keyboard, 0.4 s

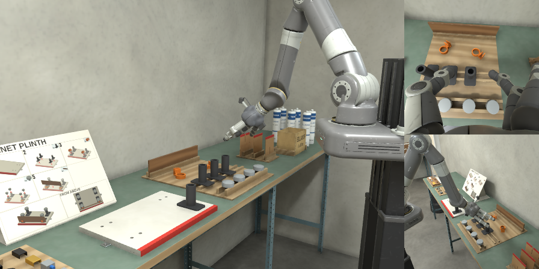R 147 340 1652, -59 70 40, 56 0 83, 79, tips 0 -53 176, 30 124 157, 0 50 178, -30 125 157. Base. Camera 535, 0 20 98, 100 -1 0

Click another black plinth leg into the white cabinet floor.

> a1 f27
